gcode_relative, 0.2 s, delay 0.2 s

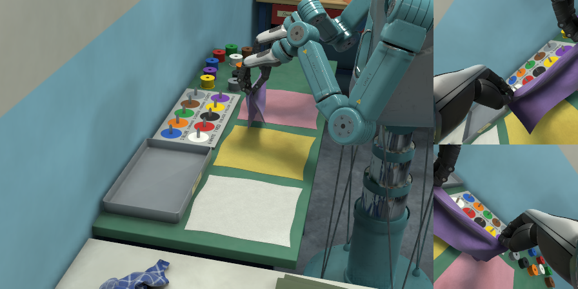R 415 -84 172, 14 -1 -99, 99 -4 14, 0, tips 12 49 121, 22 50 124, 3 56 126. L 424 104 173, 14 0 -99, -99 5 -14, 0, tips 15 -43 123, 23 -53 126, 4 -54 124. Base. Camera 235 1721 917, 15 -86 -49, -98 -19 2

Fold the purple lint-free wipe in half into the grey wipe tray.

M100 (base) 2.5 61.4 0.1
